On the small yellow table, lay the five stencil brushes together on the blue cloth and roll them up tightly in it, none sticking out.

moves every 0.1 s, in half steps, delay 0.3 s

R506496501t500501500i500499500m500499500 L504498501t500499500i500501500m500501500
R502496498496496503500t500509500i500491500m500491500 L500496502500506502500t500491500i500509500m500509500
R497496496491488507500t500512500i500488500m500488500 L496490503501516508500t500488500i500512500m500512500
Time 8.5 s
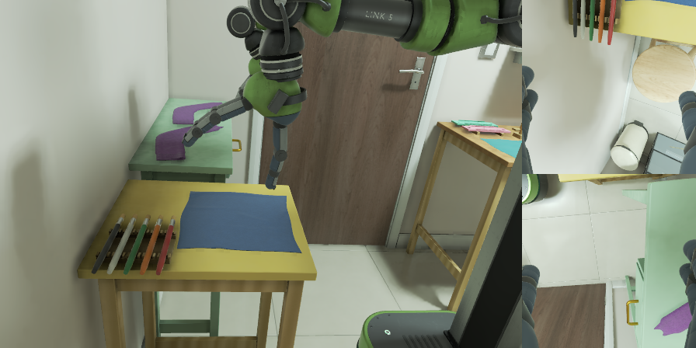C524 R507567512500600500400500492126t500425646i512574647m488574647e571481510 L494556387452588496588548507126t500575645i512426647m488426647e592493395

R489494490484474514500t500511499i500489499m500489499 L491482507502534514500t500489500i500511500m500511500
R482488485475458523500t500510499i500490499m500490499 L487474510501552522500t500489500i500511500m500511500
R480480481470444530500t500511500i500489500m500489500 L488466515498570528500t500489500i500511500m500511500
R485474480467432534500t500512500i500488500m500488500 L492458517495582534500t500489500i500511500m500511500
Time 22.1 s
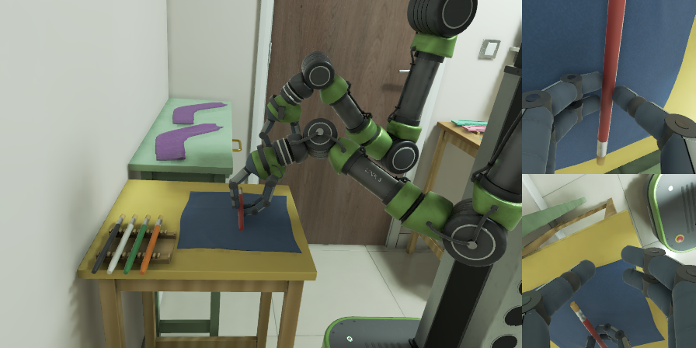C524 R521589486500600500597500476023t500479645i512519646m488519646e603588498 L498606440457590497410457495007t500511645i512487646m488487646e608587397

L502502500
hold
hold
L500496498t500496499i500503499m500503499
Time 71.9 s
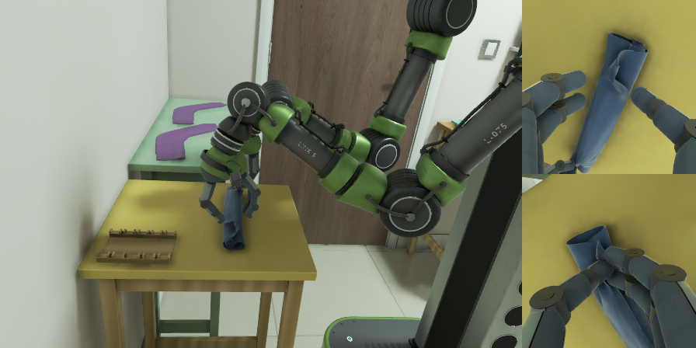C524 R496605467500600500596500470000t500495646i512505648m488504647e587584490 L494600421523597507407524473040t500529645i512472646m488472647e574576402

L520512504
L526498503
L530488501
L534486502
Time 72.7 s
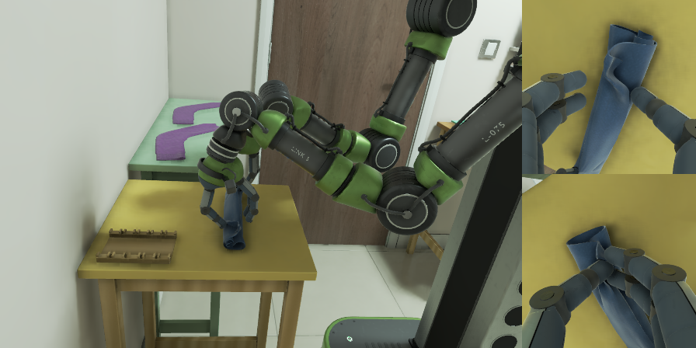C524 R496605467500600500596500470000t500495646i512505648m488504647e587584490 L496605423528596507407529477040t500529645i512472646m488472647e574577402

L544508503
L544512503
L544514501
L546514501
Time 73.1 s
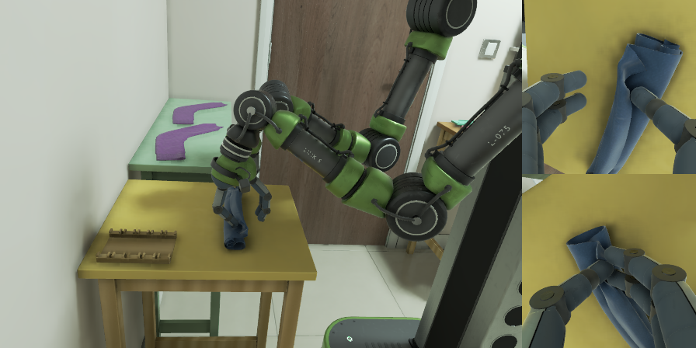C524 R496605467500600500596500470000t500495646i512505648m488504647e587584490 L502604424528596507407529477040t500529645i512472646m488472647e579579401

L548510501500500502500t500501500
L547486495497500510500
L543464490496500518500
L529462489496500518500
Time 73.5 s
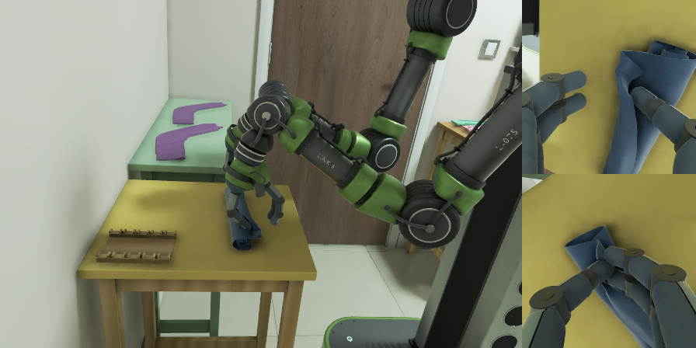C524 R496605467500600500596500470000t500495646i512505648m488504647e587584490 L509606424528596507407529477040t500529645i512472646m488472647e586582400

L517476494
L506490497
hold
hold
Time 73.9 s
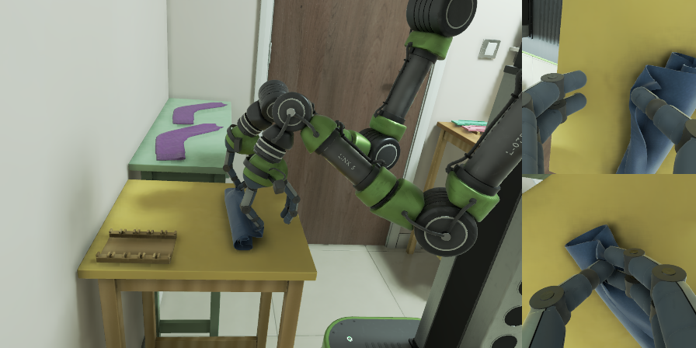C524 R496605467500600500596500470000t500495646i512505648m488504647e587584490 L516603423521598506405522476040t500529645i512472646m488472647e593584399

L502498500
hold
hold
hold
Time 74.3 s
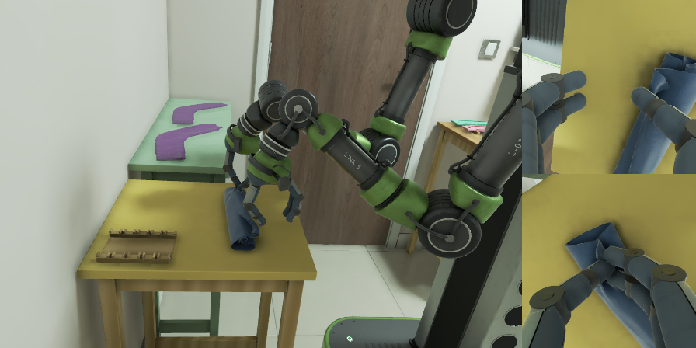C524 R496605467500600500596500470000t500495646i512505648m488504647e587584490 L517602422519598505405520476040t500529645i512472646m488472647e594585398

hold
hold
hold
hold
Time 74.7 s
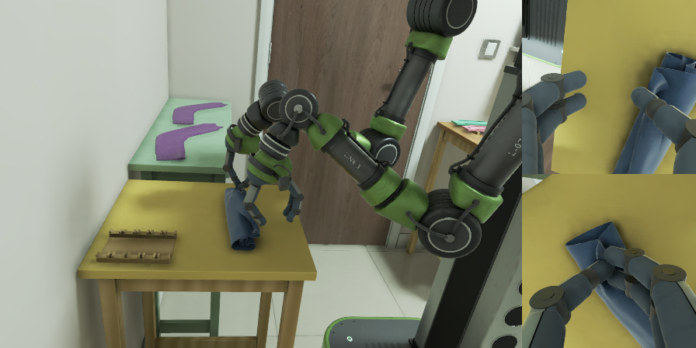C524 R496605467500600500596500470000t500495646i512505648m488504647e587584490 L517602422519598505405520476040t500529645i512472646m488472647e594585398

R508498501 L491494493500500496500
R516498502 L481488486501500494500
R520500502 L472486481501500492500
R520500502 L470488479503498492500
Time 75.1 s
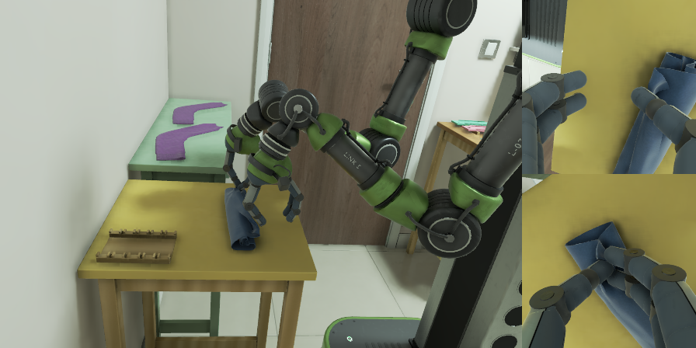C524 R496605467500600500596500470000t500495646i512505648m488504647e587584490 L517602422519598505405520476040t500529645i512472646m488472647e594585398

R520502502 L468494481503500492500
R520504502 L468498483503500492500
R520504502 L465502484501500492500
R516504502 L469504487501500494500
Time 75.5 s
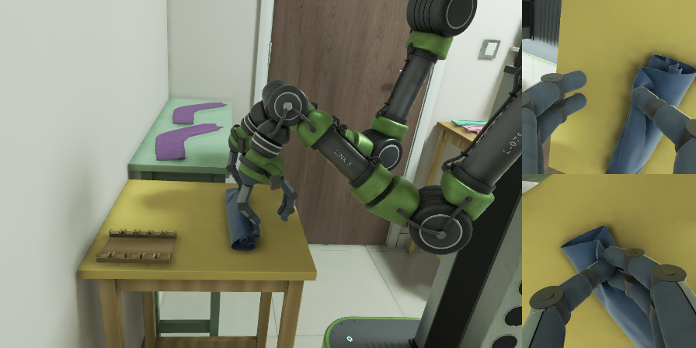C524 R499605467500600500596500470000t500495646i512505648m488504647e589585491 L513600420523597506406524476040t500529645i512472646m488472647e589583399

R512502501 L477502492500500496500
hold
hold
hold
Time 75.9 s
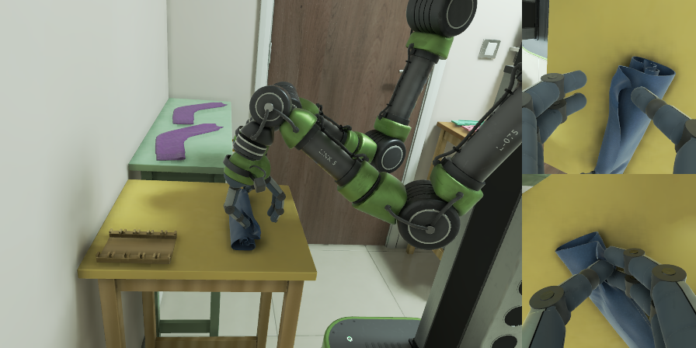C524 R501606468500600500596500470000t500495646i512505648m488504647e592586492 L508600418527596507407528476040t500529645i512472646m488472647e583581399

hold
R502500500
hold
L502500500
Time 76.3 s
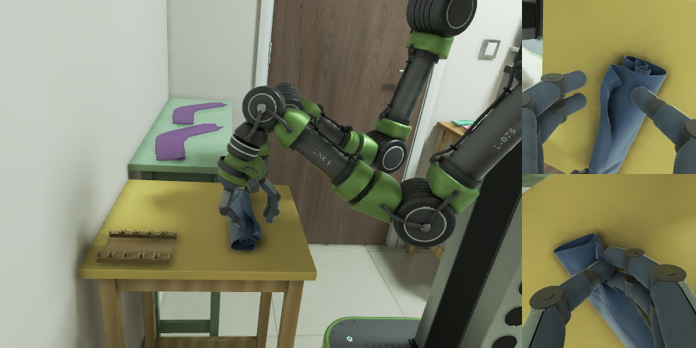C524 R502606468500600500596500470000t500495646i512505648m488504647e592586492 L505600417529596507407529476040t500529645i512472646m488472647e581580399

hold
hold
R504498498t500533476i500472483 L507508513
Rt500523484i500481489m500484490 L510514523
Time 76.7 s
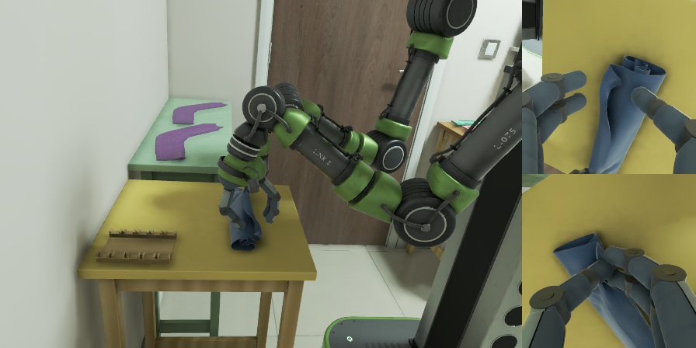C524 R502607468500600500596500470000t500495646i512505648m488504647e592586492 L505600417529596507407529476040t500529645i512472646m488472647e581580399

R506496499498498496500t500499495i500503496m500505497 L517516526
R508492499499498494500t500480499i500520499m500517500 L522512522
R508484499497494488500t500476501m500521501 L525508515
R506478497496492481500t500477502i500522501m500521502 L527506509
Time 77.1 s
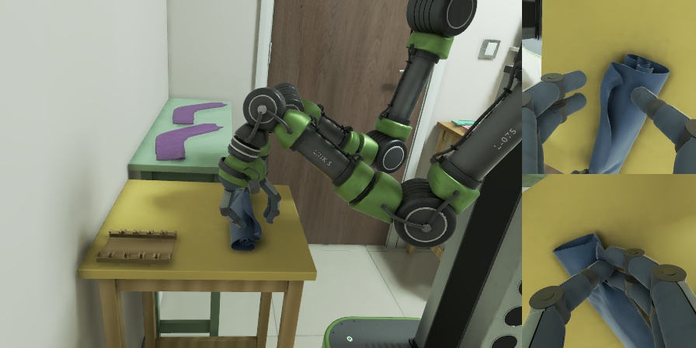C524 R503607468500600500596500470000t500495646i512504648m488504647e593586492 L506602418529596507407529476040t500529645i512472646m488472647e582581399

R500472496494490477500t500490500i500511500m500512500 L530504505
R492470495493488475500t500497500i500505500m500505500 L528504505
R486474495493486475500 L526506503
R485480492495486475500 L524510503
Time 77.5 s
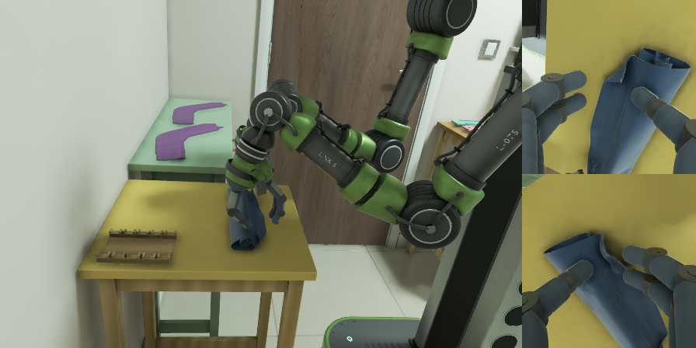C524 R504605467506600499596494473033t500474645i512523647m488523647e590585491 L510604421528596507407529476040t500529645i512472646m488472647e585582400

R485488492496488477500 L520512500
R488492495496488481500 L516516500
R494496497497492488500 L512520499
L510520501
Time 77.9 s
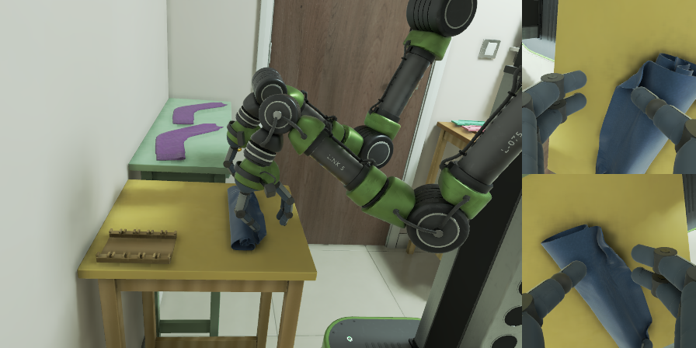C524 R502601466520598496596479480041t500470645i512528646m488528646e580582489 L514605422528596507407529476040t500529645i512472646m488472647e589583399

L510518501
R504498498 L512514501
L516508502
L520502502
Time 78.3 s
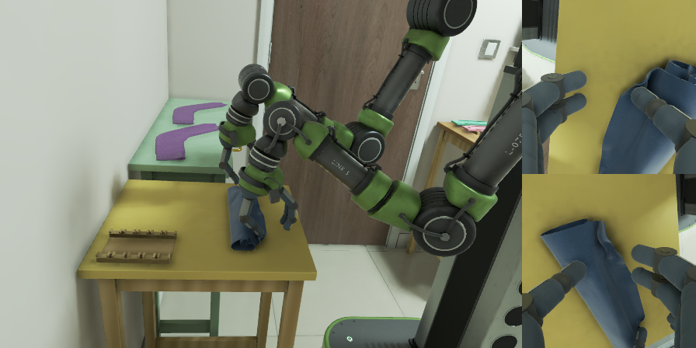C524 R501600466529596496595471486041t500470645i512528646m488528646e575580488 L516608422529596507407529476040t500529645i512472646m488472647e592584398

L524494501
L526484499
L523466496
L517454492
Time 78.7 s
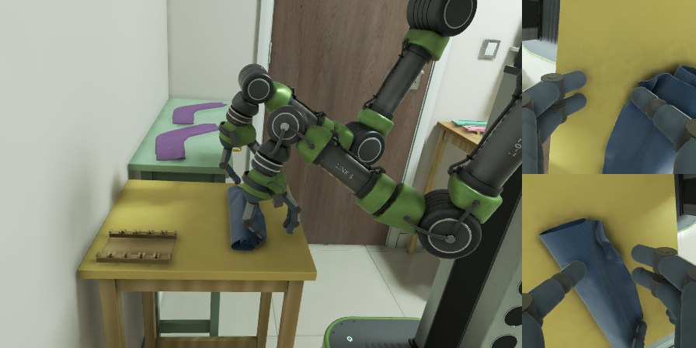C524 R501600465529596496594470486041t500470645i512528646m488528646e575580488 L518610422529596507407529476040t500529645i512472646m488472647e594585398

L511460493
hold
hold
hold
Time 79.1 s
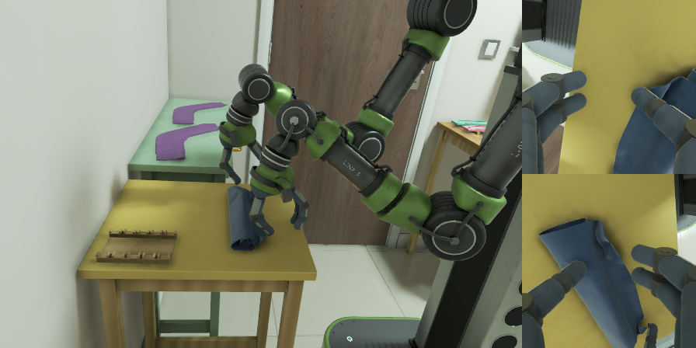C524 R501600465529596496595471486041t500470645i512528646m488528646e575580488 L521606422528596507407529476040t500529645i512472646m488472647e595585397

hold
R500498496503498514500t500496500i500504500m500505500 L488494503497502512500t500504500i500496500m500496500
R499498490503494530500t500487500i500513500m500513500 L473490505496504524500t500513500i500487500m500487500
R500500484506492543500t500486500i500514500m500514500 L461486506492506533500t500514500i500486500m500486500
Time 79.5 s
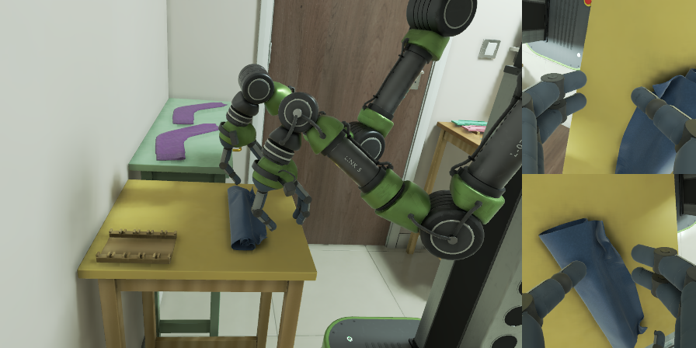C524 R501600465529596496594471486041t500470645i512528646m488528646e575580488 L522603421528596507407529476040t500529645i512472646m488472647e595585397

R500500480505490549500 L457486508492508537500
R498504478505490549500 L455490509492508539500
R494508477503490547500 L455494509492508539500
R493512475503490547500 L453502511494508540500
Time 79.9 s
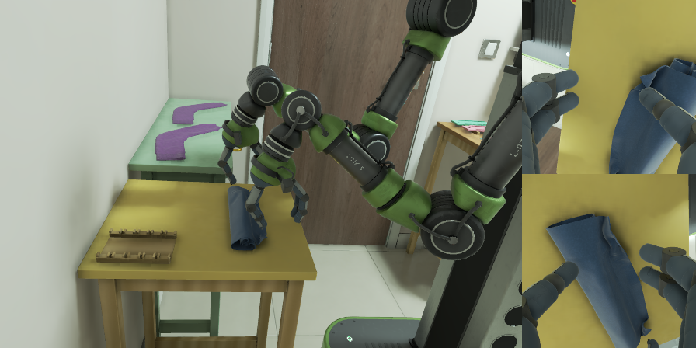C524 R500600464520598497597480487056t500463646i512536647m488536647e580582489 L519602422521598505405522477055t500537645i512464647m488465647e596585398

R491514475503490545500 L452508513494510538500
R494510481503492532500 L450512513494510538500
R497508490500494518500 L452514513494508536500
R496516496 L463526508495506526500
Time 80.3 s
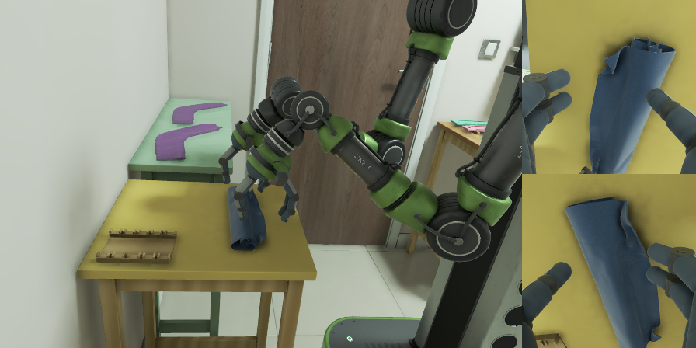C524 R499601460490599501599510493069t500456645i512543646m488542646e592586491 L510601423497600499402497482069t500544645i512457646m488458647e599586398

R494530499 L475534505
R492536499 L486536501
R492530501 L490532499
R492520499 L492520499
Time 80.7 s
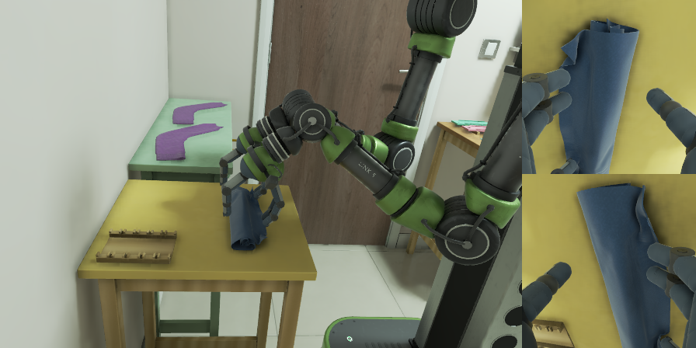C524 R497603458476597501597524497070t500456645i512543646m488543646e599587493 L501603425478598497403478487069t500544645i512457646m488458647e603587397

R492508499 L492510499
R490500499 L490500499
R488496499 L488496499
R486492501 L486492499
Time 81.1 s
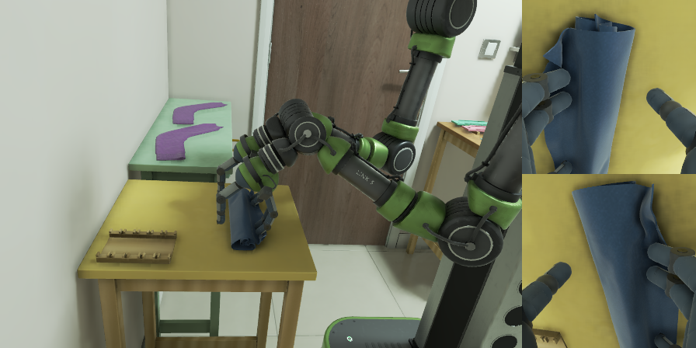C524 R496609458476597501597524497070t500456645i512543646m488543646e599587494 L499609425476597496404476488069t500544645i512457646m488458647e604587396

R484492500 L484490500
R484490500 L484490500
R486490499 L486490501
R486490499 L486492499
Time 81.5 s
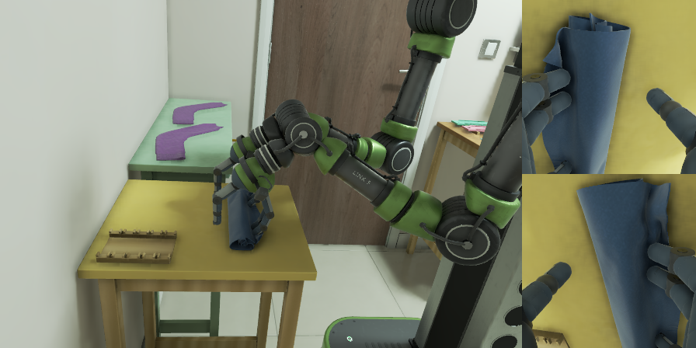C524 R493609458476597501597524497070t500456645i512543646m488543646e597587493 L497609425476597496404476487069t500544645i512457646m488457647e602587397

R488490499 L488490499
R494488499 L494488499
R502484500 L502482500
R512474501 L512474499
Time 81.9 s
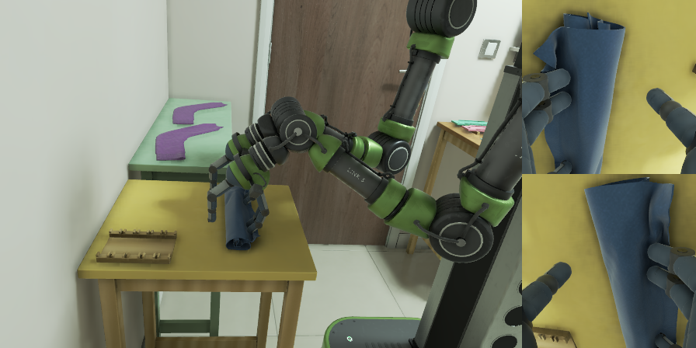C524 R491607458476597501597524497070t500456645i512543646m488543646e595586492 L494608425476597496404476487069t500544645i512457646m488457647e600586398

R518468500 L518468500
R516474500 L516474500
L510486501
R506494501
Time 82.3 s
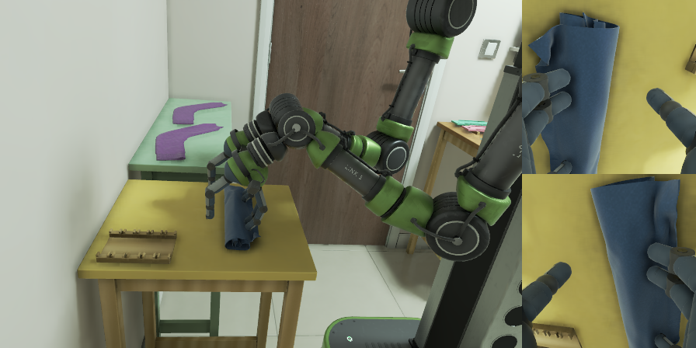C524 R490605458476597501597524497070t500456645i512543646m488543646e594586492 L493605425476597496404475488069t500544645i512457646m488457647e598586398

hold
L502498500
hold
hold
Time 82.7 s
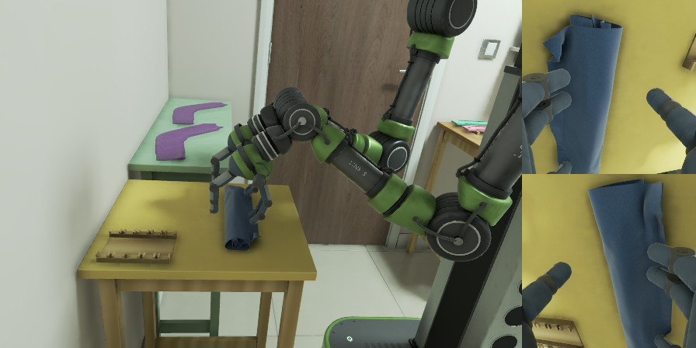C524 R492602458476597501597524497070t500456645i512543646m488543646e594586492 L495602425476597497404475487069t500544645i512457646m488457647e599586398

R500510500 L500510500
R498522500 L496522500
R496526500 L494526499
R492522499 L490522499
R490514499 L488514499
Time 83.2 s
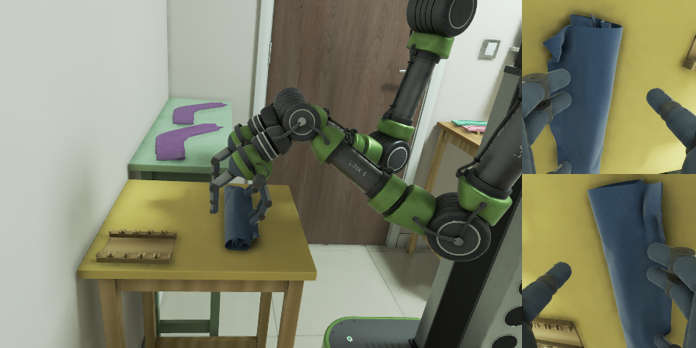C524 R492603458476597501597524497070t500456645i512543646m488543646e594586492 L495603425476597496404475488069t500544645i512457646m488457647e599586398

R486504501 L486504499
R486498501 L486498499
R484494500 L484494498
R484492498 L484492500
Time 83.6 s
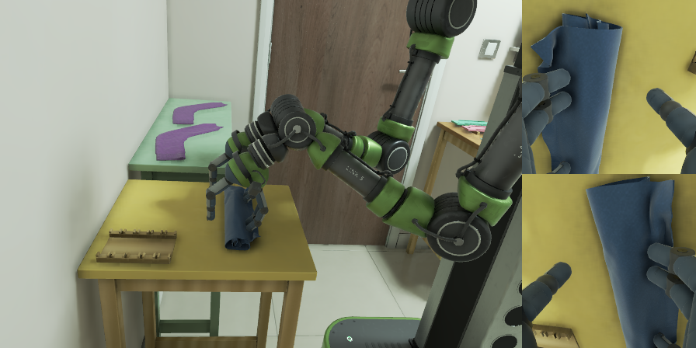C524 R491606458476597501597524497070t500456645i512543646m488543646e595586492 L493606425476597496404476487069t500544645i512457646m488457647e599586398

R484492498 L484492500
R484492498 L484492500
R484492500 L484492498
R482492500 L484492498
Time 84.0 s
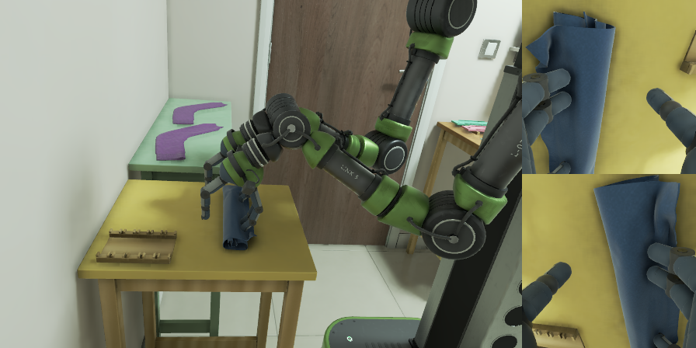C524 R488606458476597501597524497070t500456645i512543646m488543646e592586491 L491606425476597496404476487069t500544645i512457646m488457647e597585398

R484492500 L484492498
R484492498 L484492500
R486492499 L484490500
R492486499 L492486499
